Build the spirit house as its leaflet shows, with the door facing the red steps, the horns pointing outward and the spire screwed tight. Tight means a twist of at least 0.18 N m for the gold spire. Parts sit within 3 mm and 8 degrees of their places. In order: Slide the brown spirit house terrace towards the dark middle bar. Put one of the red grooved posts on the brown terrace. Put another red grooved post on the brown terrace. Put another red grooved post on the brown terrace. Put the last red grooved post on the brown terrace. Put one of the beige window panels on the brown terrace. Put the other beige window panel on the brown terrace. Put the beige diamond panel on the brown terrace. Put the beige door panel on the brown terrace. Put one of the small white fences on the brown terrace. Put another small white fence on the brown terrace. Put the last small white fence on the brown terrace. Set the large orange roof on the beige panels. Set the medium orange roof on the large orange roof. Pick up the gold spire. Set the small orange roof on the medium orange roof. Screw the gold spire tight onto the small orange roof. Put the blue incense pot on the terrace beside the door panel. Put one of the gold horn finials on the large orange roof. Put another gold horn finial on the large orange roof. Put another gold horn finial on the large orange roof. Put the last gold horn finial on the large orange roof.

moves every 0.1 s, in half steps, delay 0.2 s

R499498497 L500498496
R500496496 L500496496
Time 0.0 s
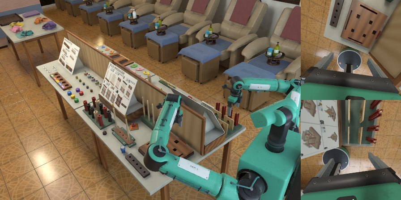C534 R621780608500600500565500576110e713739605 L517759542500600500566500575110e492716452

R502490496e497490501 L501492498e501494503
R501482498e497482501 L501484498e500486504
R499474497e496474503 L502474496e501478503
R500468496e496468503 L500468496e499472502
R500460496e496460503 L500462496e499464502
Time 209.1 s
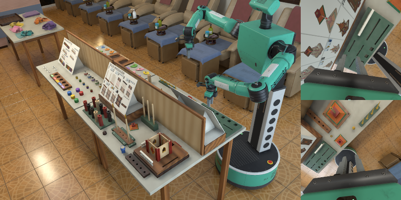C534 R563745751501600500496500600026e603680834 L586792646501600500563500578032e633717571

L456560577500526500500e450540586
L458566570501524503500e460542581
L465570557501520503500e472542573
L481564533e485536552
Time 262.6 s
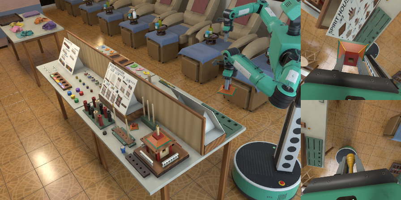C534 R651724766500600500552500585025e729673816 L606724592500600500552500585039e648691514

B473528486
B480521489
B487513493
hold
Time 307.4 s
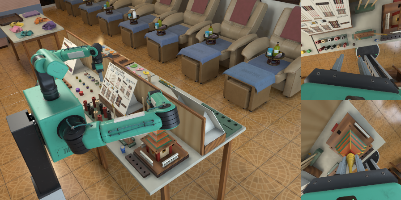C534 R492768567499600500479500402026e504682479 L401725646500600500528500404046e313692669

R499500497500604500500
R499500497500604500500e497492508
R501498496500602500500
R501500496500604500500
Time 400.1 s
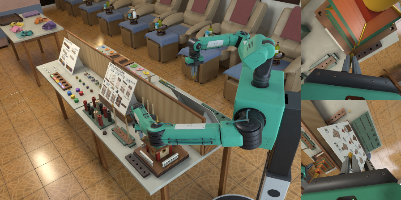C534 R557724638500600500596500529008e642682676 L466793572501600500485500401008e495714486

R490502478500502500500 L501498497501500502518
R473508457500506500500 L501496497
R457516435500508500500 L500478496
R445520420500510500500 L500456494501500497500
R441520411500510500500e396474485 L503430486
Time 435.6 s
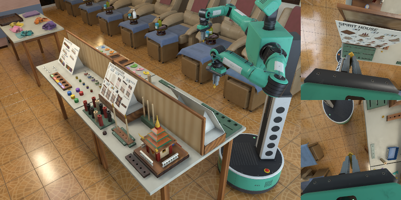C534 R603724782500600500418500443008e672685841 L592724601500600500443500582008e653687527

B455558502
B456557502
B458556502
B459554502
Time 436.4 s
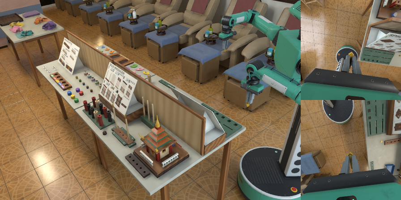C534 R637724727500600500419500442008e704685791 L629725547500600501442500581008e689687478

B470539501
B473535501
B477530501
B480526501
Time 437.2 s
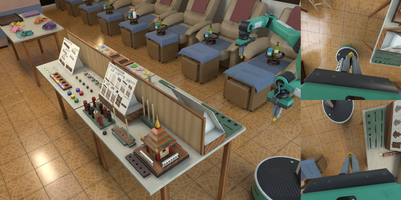C534 R656724699500600500419500441008e722685764 L649724519500600501441500581008e709687450

hold
hold
hold
hold
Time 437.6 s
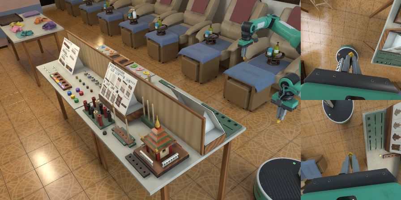C534 R657724697500600500419500441008e723685762 L650725517500600501441500581008e710687448

hold
hold
hold
hold
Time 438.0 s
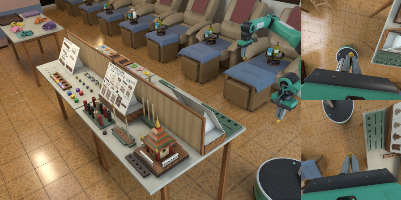C534 R657724698500600500419500441008e723685762 L650724518500600500441500581008e710687448

hold
B503502500
B510506501
B518512502
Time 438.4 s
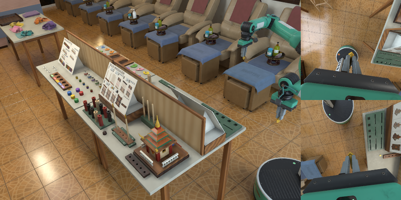C534 R657724698500600500419500441008e722685762 L650724518500600500441500581008e710687448

B527517503
B535522504
B541526505
B547530506
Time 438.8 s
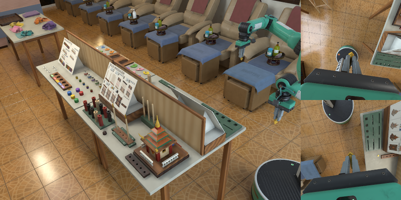C534 R645724691500600500420500440008e710685755 L639724510500600500441500580008e700687441

B552533506
B555535507
B557536507
B559537507
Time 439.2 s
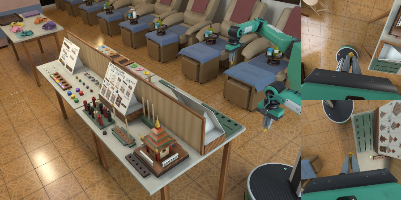C534 R621724676500600500421500439008e685685741 L619724495500600500439500579008e681687427

B560538507
B558537507
B555535507
B552533506
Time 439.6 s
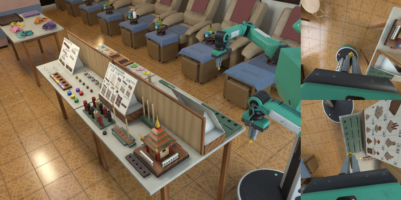C534 R597724660500600500422500438008e657685724 L598724479500600500438500578008e659687410

B547530505
B541526505
B534521505
B527517503
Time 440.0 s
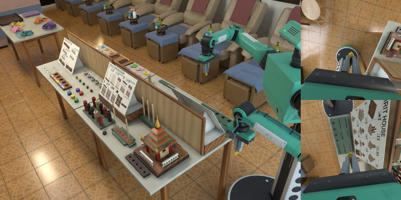C534 R572724642500600500423500436008e635685711 L577725461500600501436500577008e642687396

B518512502
B510506501
hold
hold
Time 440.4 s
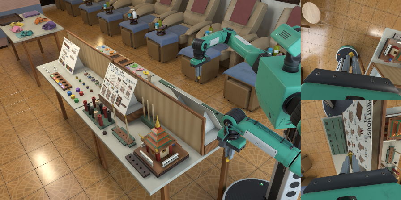C534 R563724635500600500424500436008e625685705 L569725455501600501436500576008e635687390

hold
hold
hold
hold
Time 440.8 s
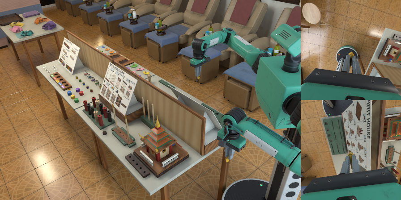C534 R564724636500600500424500436008e625685705 L570724456500600500436500577008e635687391

hold
hold
hold
hold
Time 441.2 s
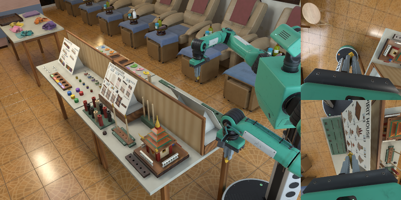C534 R563724636500600500424500436008e625685705 L569724456500600500436500577008e635687391

L493508520500504500500
L481518543500510500500
L470528568500516500500
L463534588500520500500
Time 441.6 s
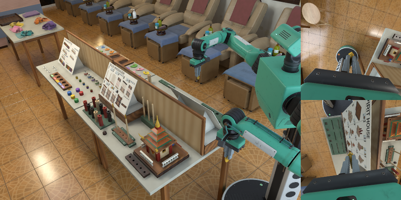C534 R564724636500600500424500436008e625685705 L568726460501600500438500579008e630687392

L460538596500520502500
L460540596500520502500e405496555
L460538594502522502500e408496561
L460538594502522502500
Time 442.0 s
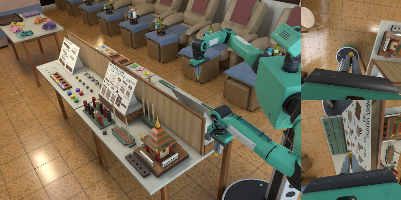C534 R563724636500600500424500436008e625685705 L560733477501600500449501586008e610686402

L460538594502522502500
L460540594500522500500
L460540594500520500500
L460540594502520502500e429514582
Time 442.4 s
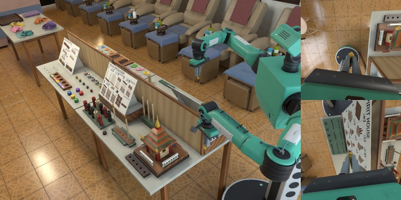C534 R563724636500600500424500436008e625685705 L551742497501600500463500593008e592688416

L460538594502522502500e435512584
L460538594502522502500
L458538594500522502500
L458540594500522502500
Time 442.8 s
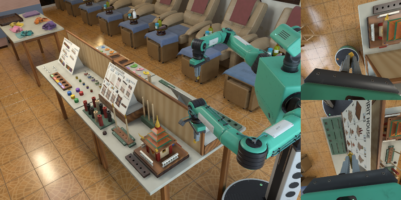C534 R563724636500600500424500436008e625685705 L541752520501600500480500598008e578691434

L459538592502522502500
L459540592502520502500e462522598
L459538592500520502500
L461540590500522502500
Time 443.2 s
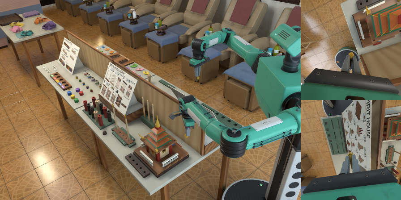C534 R563724636500600500424500436008e625685705 L532761541501600500496500600008e568696455

L461544588502522502500
L463554580502522502500
L473572559500514502500e495544584
L484586535500506502500e500546562
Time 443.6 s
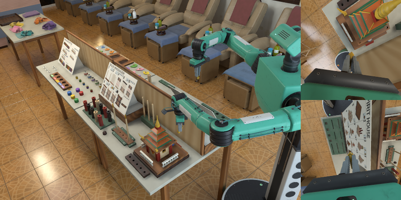C534 R563724636500600500424500436008e625685705 L524769558501600500510500599008e564703476

L491574512502502502500
L498554498
L500526494
L502508496
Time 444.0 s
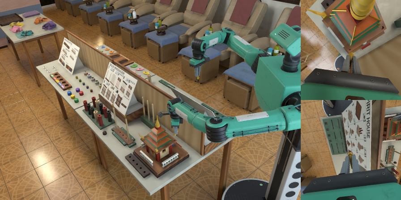C534 R563725636500600500424500436008e625685705 L521786565500600500515500599008e564712484

L502498498
hold
hold
hold
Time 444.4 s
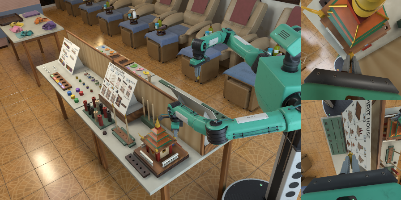C534 R563724636500600500424500436008e625685705 L521788565500600500515500599008e564712484

L502498496
L502498492
hold
hold
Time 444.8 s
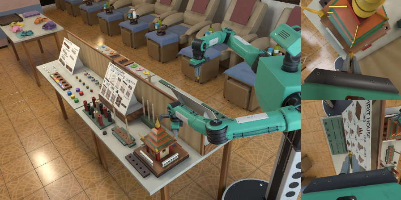C534 R563724636500600500424500436008e625685705 L521788564500600500515500599008e564712484

L502498498
L500506496
L500514494
L502518496
L502516496
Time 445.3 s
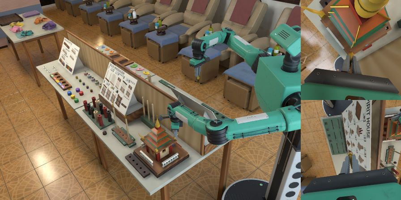C534 R563724636500600500424500436008e625685705 L520789564500600500515500599008e564713484

L504514498
L504512498
L502510498
L502502498
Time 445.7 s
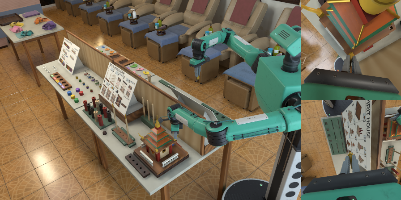C534 R563724636500600500424500436008e625685705 L520793564500600500515500599008e565715484

hold
hold
R483506485500508500500 L502500498500500500518
R460516472500516500500 L502496498
R434526456500524500500 L502474498
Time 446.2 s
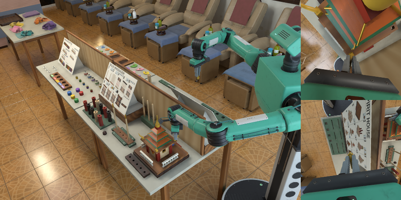C534 R562725635500600500422500437008e623685704 L520794564500600500515500599013e565716484

R419534445500530500500 L502448494e494468494
R413536441502532502500 L509422482e493452476
R413536441500534502500 L516408467e497448456
R415536443500534502500 L529416442500502500500e502458432
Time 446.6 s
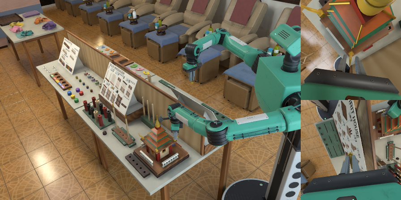C534 R546732625501600500411501454008e606683695 L521784563500600500515500599026e564710481

R417536445500534502500 L539436418500504500500e509466410
R419546445500530502500 L544448404e518466397
R421554447500526502500e430514434 L544450402500502500500
R425564452500526502500 L544452402500504498500
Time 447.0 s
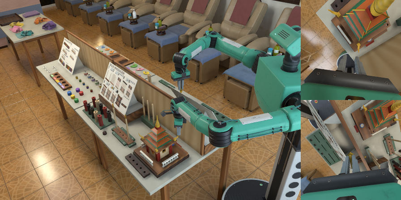C534 R530740615501600500403501475008e590684683 L527771550499600500517500599026e566701462

R430574456500528502500 L546452404
R434580458500528502500 L546452404500502498500
R436582458500526502500 L546452402
R438584460500524502500 L546452402498504500500
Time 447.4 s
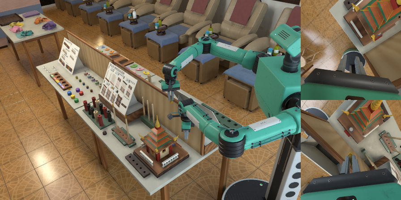C534 R513754605501600500400501494008e578689669 L536761530499600501519500598026e574695441

R442586465502524502500 L546452402e557478415
R456594471502518502500 L546452404500504498500e563478417
R469596480500510504500 L546454404e569482420
R486580493 L546454404500502498500e572486426
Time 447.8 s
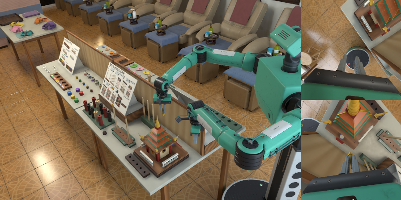C534 R500773597501600500401501512008e569699655 L545751509499600500521500598026e586690422

R498556502500502502500 L545452406498502500500e576486430
R502528502 L545450406498504500500e580490435
L544452404e584494439
L544452404500502498500e587498443
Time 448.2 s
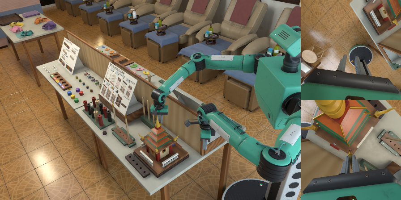C534 R497788595500600500401500515008e568706651 L554741489499600500523500597026e604687406

L544452404500502498500e587500451
L543452406498504498500e587498457
L541454412
L534464430
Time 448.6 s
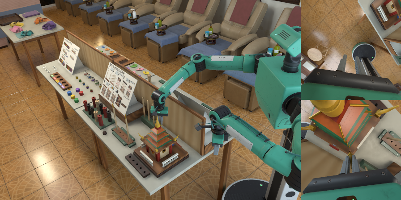C534 R497789594500600500401500515008e567706651 L564730466499600501525500597026e624686395

L525476453500502500500
L511486477
hold
hold
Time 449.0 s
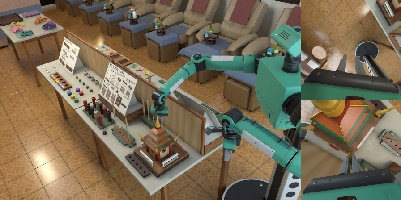C534 R497789595500600500401500515008e567706651 L569725456499600501527499596026e635688391

hold
hold
hold
L504498502
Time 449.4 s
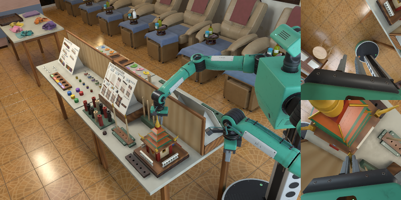C534 R497789595500600500401500515008e567706651 L569725455499600500527500596026e635687391

L504498506
L504498506
hold
hold
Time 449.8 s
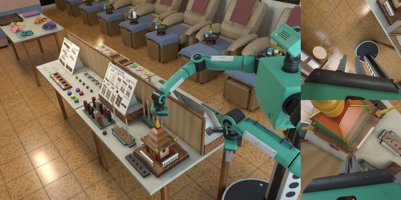C534 R497789595500600500401500515008e567706651 L569725456499600500527500596026e635687391

R504504500496500500500
R502512498492498500500
R502518500
R502518500
R504520500
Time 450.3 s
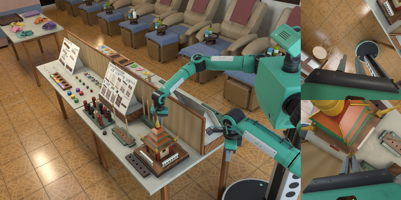C534 R497791594500600497401501514008e568708651 L569725456499600500527500596026e635687391

R504518502
R502512502
hold
R502502502
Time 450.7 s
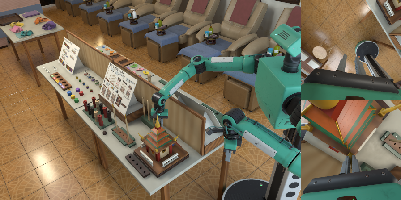C534 R497795594500600497401501514008e568710650 L569725456499600500527500596026e635687391

hold
R502500502
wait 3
R502498502
hold
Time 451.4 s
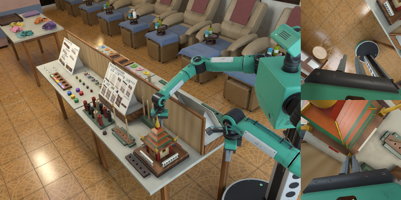C534 R497795594500600497401501514008e568710650 L569725456499600500527500596026e634687391

hold
hold
R502498502500500500518
hold
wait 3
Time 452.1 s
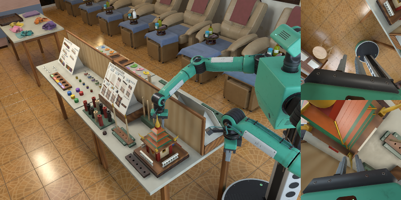C534 R497795594500600497401501514026e568710650 L569725456499600500527500596026e635687391

R504484502
R504462502
R506432504
R512408507
R517410511498482500500
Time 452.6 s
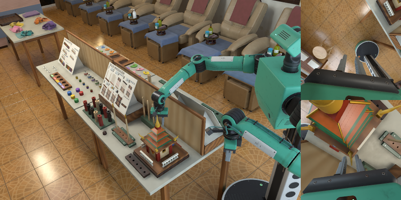C534 R498787594500600497401501514026e568706652 L569725456499600500527500596026e635687391

R523434515498454500500
R529452518500436500500
R531454520500430502500
R535452522498428502500
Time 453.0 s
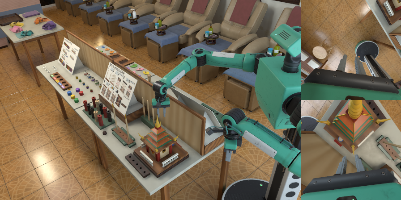C534 R502772597501600497401500486026e571699659 L569724456499600500527500596026e635687391

R537450524498428500500
R539452524500428500500
R541452524500430500500
R541454524498430500500e522476529
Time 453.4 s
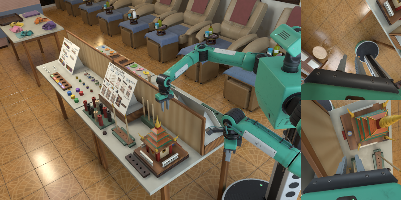C534 R509762602501600496422499437026e576695667 L569725456499600500527500596026e635687391

R541456524498430500500
R539460524500428500500
R539464524500428502500
R539470522498430502500
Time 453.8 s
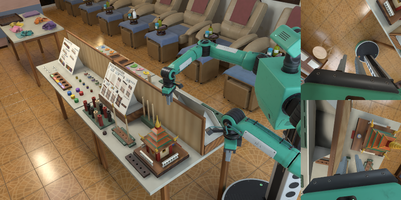C534 R518752607503600497470498405026e582690675 L569724456499600500527500596026e634688391

R537472522498430500500
R535474522500430500500
R535476522500428500500
R537478522500428500500e523488521
